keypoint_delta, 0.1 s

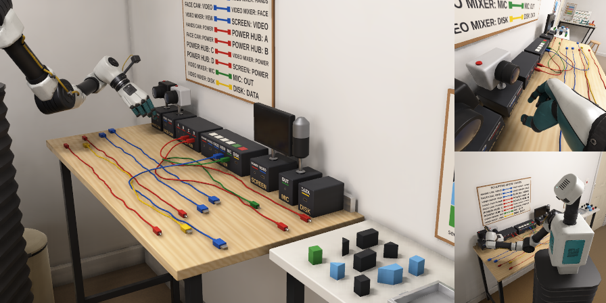R -279 522 2041, 40 88 27, 55 0 -83, 17, tips 15 24 125, 15 69 125, 7 44 74, -10 40 66, -22 39 60. Base. Camera 600, -1 31 95, 100 3 0

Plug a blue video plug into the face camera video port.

R483479487471500519492500524t500499500i500501500m500500500r500500500l500500500 B500500500
